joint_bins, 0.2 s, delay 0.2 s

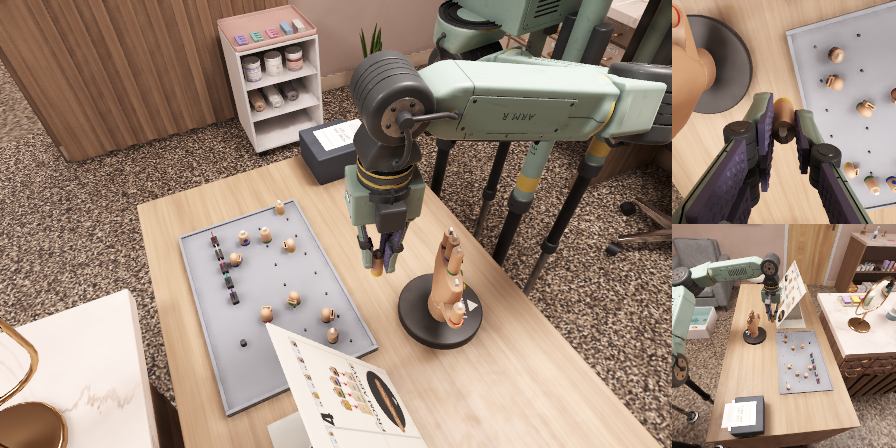R joints -91 107 74 101 69 101 94, 602 284 183, 1 -1 -100, 95 -32 1, 15. Torso joints 610. Base. Camera 815 594 658, -30 -61 -74, -88 47 -3

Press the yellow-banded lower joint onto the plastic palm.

109 137 126 127 118 129 162 0 128 128 128 128
